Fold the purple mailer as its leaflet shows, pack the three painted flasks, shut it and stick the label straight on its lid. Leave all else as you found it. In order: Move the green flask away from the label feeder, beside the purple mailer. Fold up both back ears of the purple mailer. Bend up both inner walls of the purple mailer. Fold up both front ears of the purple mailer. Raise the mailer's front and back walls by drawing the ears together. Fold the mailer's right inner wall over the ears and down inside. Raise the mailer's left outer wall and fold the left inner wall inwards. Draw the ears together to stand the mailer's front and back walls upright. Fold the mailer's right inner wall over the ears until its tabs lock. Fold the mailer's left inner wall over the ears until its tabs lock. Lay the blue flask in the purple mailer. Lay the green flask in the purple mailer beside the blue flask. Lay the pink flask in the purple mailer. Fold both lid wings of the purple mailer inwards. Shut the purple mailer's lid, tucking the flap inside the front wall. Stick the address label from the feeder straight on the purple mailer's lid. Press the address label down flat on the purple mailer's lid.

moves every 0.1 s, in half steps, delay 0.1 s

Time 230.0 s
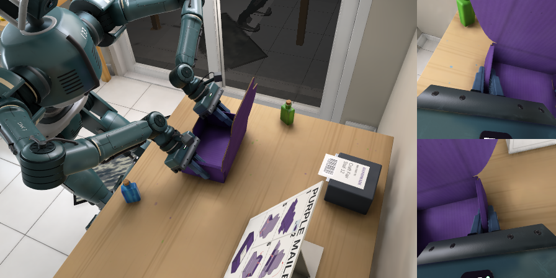C548 R481709400563574476464501407009e402640360 L500707449567570475465500406010e471641531

L502548499502500504497
L502554499
L502554499
hold
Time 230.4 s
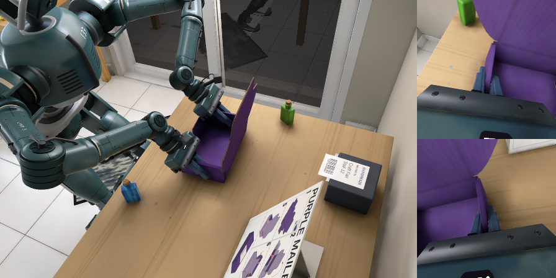C548 R481709400563574476464501407009e402640360 L500708449567569475465500406009e471642531

hold
hold
R499526498497502493513 L504550498499500503513
hold
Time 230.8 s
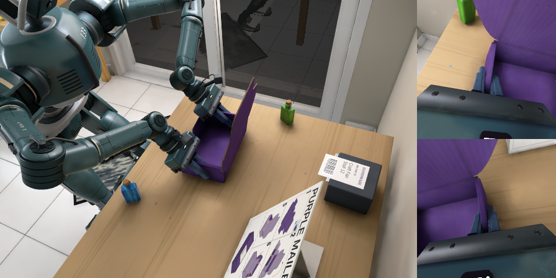C548 R481709400563574476464501407009e402640360 L500709449567570475465500406009e471642530

L504546498
hold
R498524496494500496506 L506536500500498494506
R504514494493500494500 L506518500
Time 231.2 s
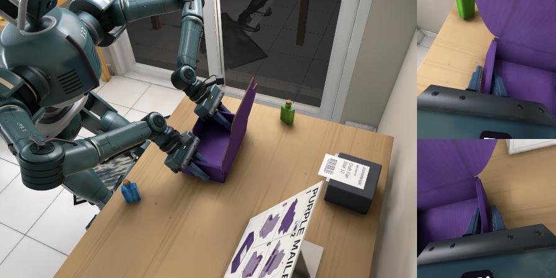C548 R481709400564573477464502407022e401640359 L500710449563573475464499407022e471642531

R506500493493498492500 L504494500501498491500
R489478500 L489470505
R468454507 L468448511
R450436514 L449432519
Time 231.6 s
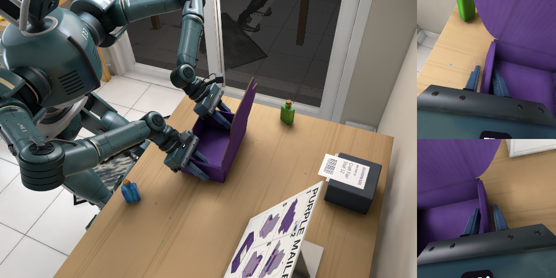C548 R480707400565572476465500406028e400639359 L498707449564573476465500406028e471640532

R441432515499502498504 L444432523497498497500
R433438495510506504500 L462440533484488504500
R429446469522514512511 L485452543470476512504e484486563
R426468446538526525500 L507470538454464521500
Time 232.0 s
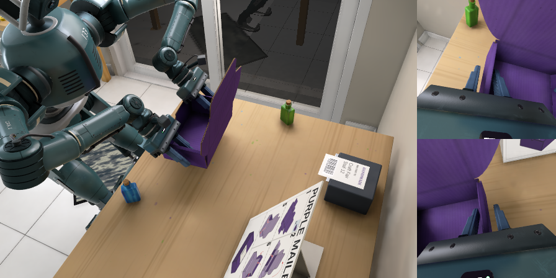C548 R467693402565572477464503407033e392632354 L488693454565571474468495405029e469634538

R426492429552538537505 L529492534445452529500
R421506402556550546500e394512457 L553508545443440534494
R507502506496496495500 L501500502502502499497
hold
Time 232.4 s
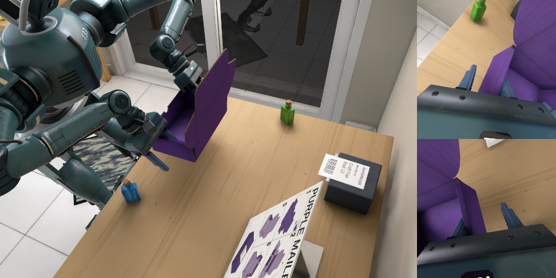C548 R458688400553583486453515413060e382629349 L485688454561571466481471406044e468635544

hold
hold
R500502494503500501500
R503506492501500502518 L510506504498498501510
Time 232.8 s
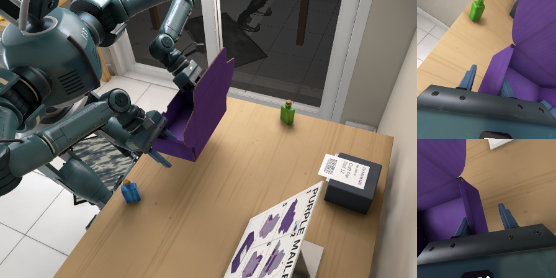C548 R459687401556582485455515412052e383630350 L484688454561571465480471406044e468634544

R511514491 L517514504
R527528491502498499500 L525528498500496500500
R540542488502496499500 L535544495500494500500
R547554487500496500500 L540554492
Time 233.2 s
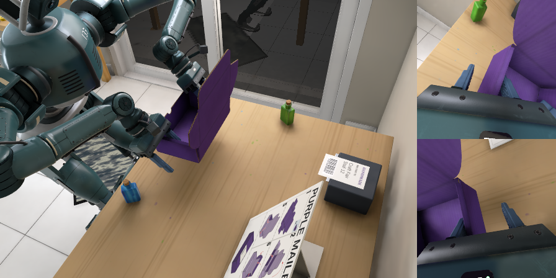C548 R462690399556582486456515412070e384631350 L488691454561571466482471406054e468636544

R549560489500496500500 L542558492500496500500
R544556491500496500500 L538554493500496500500
R531546492 L528546495500496500500
R519534494500498500500 L516534498
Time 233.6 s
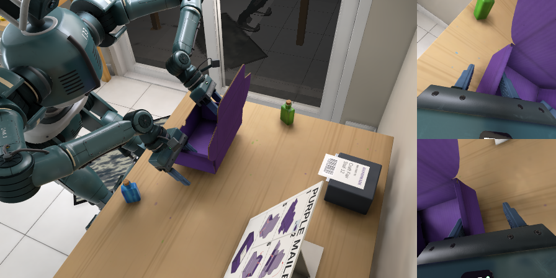C548 R472702397556582488458516410070e390638352 L496703453562572468485471405054e470643541

R509524496e509504505 L506526500
R501518497e506504504 L502518499
R499512498 L500514500
R499508498
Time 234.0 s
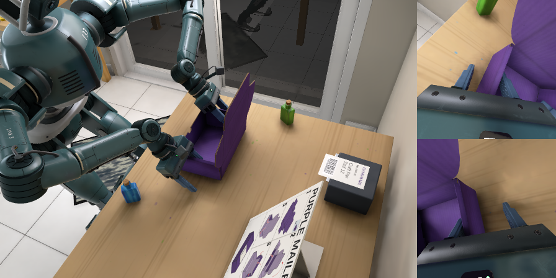C548 R474708397556582489459515410070e392640353 L498709452562572469486471405054e470646540

L499508503
R500502500 L499508503
hold
hold
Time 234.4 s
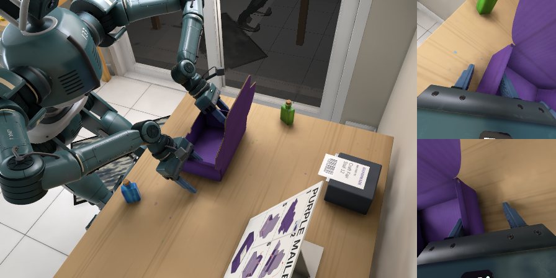C548 R474709396556582489459516410070e392641352 L498709452562572469486471405054e470647540

hold
hold
R496498502
R496498500
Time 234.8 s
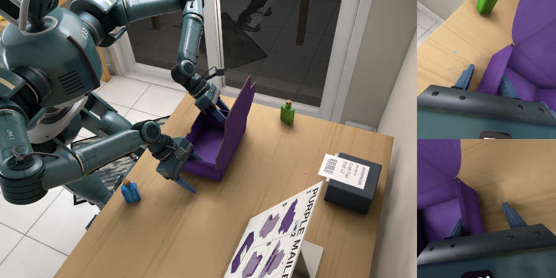C548 R474709397556582489459516410070e392641352 L498709452562572469486471405054e470647540

hold
hold
R500500500
R500496506497500499500 L499500498505504496500
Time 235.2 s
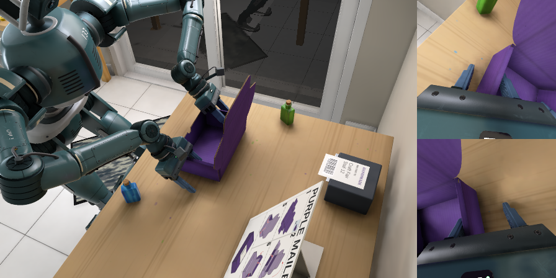C548 R474709397556582489459516410070e392641352 L498709452562572469486471405054e470647540

R500488515494500500500 L498492496509508494500
R495474519491500499500 L488478498515512489500e501472487
R487460521489500500500 L477462501520514485500
R476446521487498499500 L466446507521516487500
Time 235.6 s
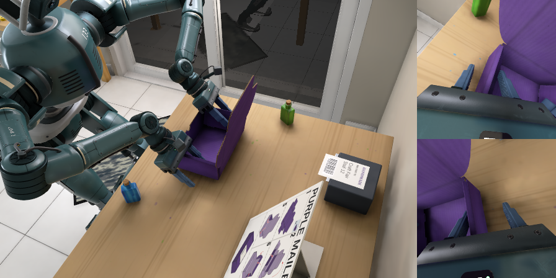C548 R473705400556581485459511409070e394639354 L496706452564571470478480405054e470644538

R464438519487498499500 L461440516516516491500
R455434506495504504500 L471438525498502501500
R445438486512514513500 L486444529477484512500
R437460461531526522500 L506464526457466522500
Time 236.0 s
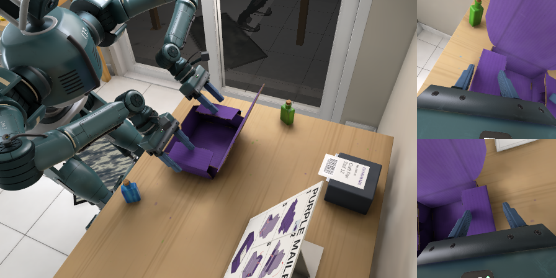C548 R464691402554581479457506410070e392631354 L490693456564571470473484405053e469635541

R431486442545536531500 L519488520447456528500
R431500431550544538500 L526502517442454532500
R430502434551546540500 L529502518441452535500e482532551
R427502443545546542500e435516479 L531504518443454536500e483526544
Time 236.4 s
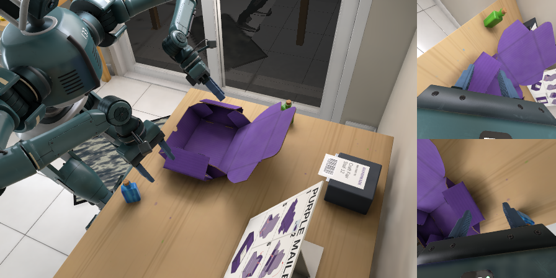C548 R449687389529596497431519430070e375632346 L494690460560570462511445417054e466641554

R421502450540548546500e446510485 L532504515444454538500e484528539
R414500464537548548500e455512490 L536506515445454540500e486528534
R416502478530544548500e462514492 L539508512446454542500e483526528
R447500491519526531500 L546506512446454543500
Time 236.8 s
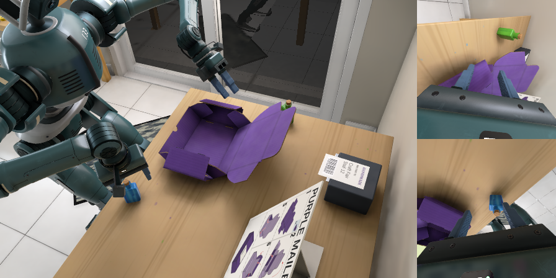C548 R431687380499598522407507463070e362635342 L501691464555569453554428457054e462646562

R482500499 L554506510448454543500
R498502501499502503500 L567508505449456545500
L578508501450456546500
L584508500451456548500
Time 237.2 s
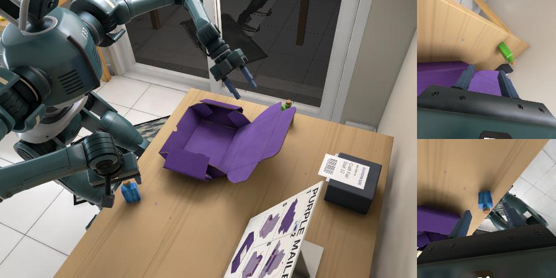C548 R427687379491596527404500471070e360636342 L514692465550566444583445508054e460652565

L586508499451458550500
L586508499454460551500e517514467
L580506500459462547500
L550502501473476530500
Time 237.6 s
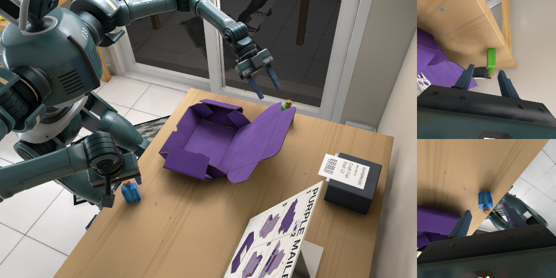C548 R427687379491596527404500471070e360636342 L534694465544562436586489549054e463656560

R500500500
L500500500500498500500
L500500500
hold
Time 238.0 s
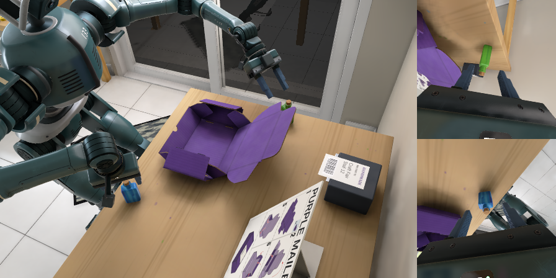C548 R427687379491596527404500470070e360636342 L538694465544561434583501556054e464657557

hold
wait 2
L496498502
hold
hold
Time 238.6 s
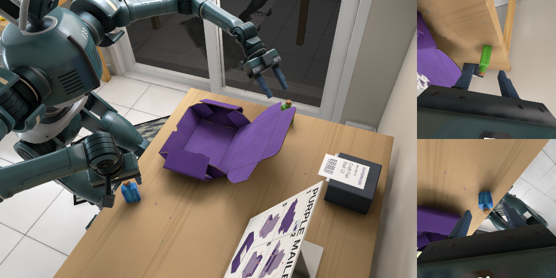C548 R427687379491596527404500470070e360636342 L537694465544561434583500556054e464657557

hold
R534486531486476477507 L475492502514510498500
R571472562470454454514 L451484503531518496503
R582464574460446449500 L443480504535522496500
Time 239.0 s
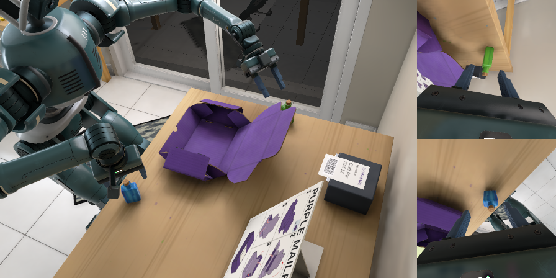C548 R432685384500598519409508459080e362635342 L533692465541566437586496551054e464656558

R584466574457446453505e575456530 L444484501536524498503
R585476576456450460500e586452543 L444484495537526500500
R585486576459456467503e595458554 L443482488535528501500
R584502574466466475500 L447482481531530502500
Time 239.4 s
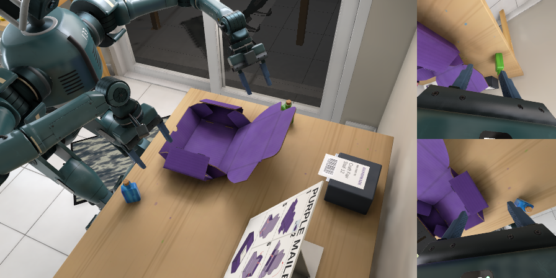C548 R450680401530595493437514424092e378626349 L521689465532581450593483532059e465649556

R582518574471474482503 L448484478530530505505
R581530573475480486500 L447486476530530505500
R581536571478482488500 L447486476528532506500
R567556559483488490500 L446486474526532507500
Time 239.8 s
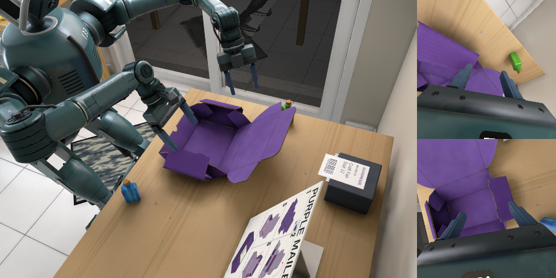C548 R468684417545587481454504411095e400622364 L509685460519591464598481504064e468644548

R554582547489492494500 L446488473525532509504
R537600528e549550545 L449492469525530509500
R522604512e533552528 L450494468523528508500
R508578503 L450500467521528509500
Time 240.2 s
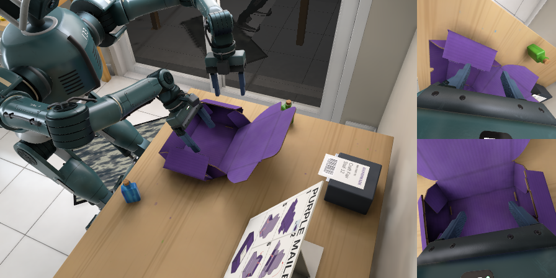C548 R479702426549584477459499409095e414630377 L498683454506598480597489478068e470639537

R500548500 L452508468519526510504
R499530498 L464524476515518509500
R499526498 L479536487509510505500
R499516498 L491528495
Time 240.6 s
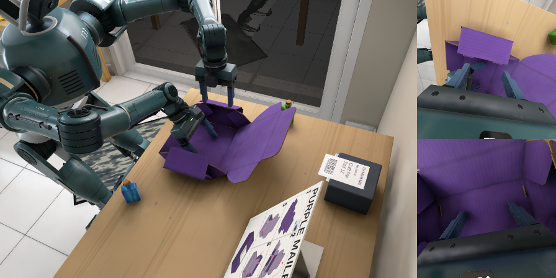C548 R479711427550584477459500409095e417637379 L489686448498600492592499461072e471638525

L498512496501502502500
hold
L502502499500500500500
hold
hold
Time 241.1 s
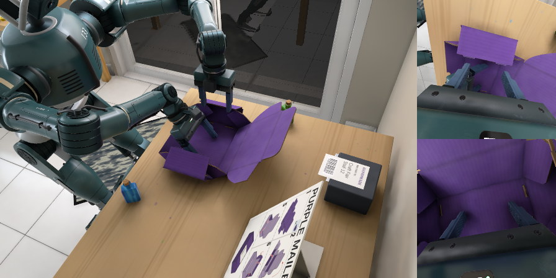C548 R479712427550583478459500409095e417637379 L488689448497600493592500460072e471639523

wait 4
L504500500
hold
hold
hold
L501518502500502500504
